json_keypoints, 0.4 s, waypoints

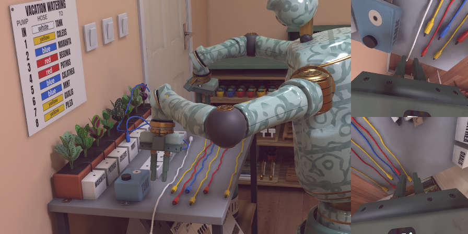R 514 -267 102, 6 -32 -95, 97 -20 12, 19. L 511 345 77, 6 25 -97, -99 -8 -8, 19. Base. Camera 106 1557 632, 26 -92 -29, -96 -26 -6
{"right": {"points": [507.1, -228.5, 215.4, 494.9, -263.3, 99.5, 532.9, -270.9, 104.4]}, "left": {"points": [503.6, 314.8, 192.9, 491.6, 343.5, 75.4, 530.3, 346.7, 78.7]}, "base": [0.0, 0.0, 0.000]}

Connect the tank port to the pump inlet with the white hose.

{"right": {"points": [507.7, -228.4, 215.8, 495.5, -263.3, 100.0, 533.4, -270.9, 104.8]}, "left": {"points": [509.0, 340.3, 142.7, 490.9, 372.6, 26.9, 529.8, 370.0, 26.7]}}
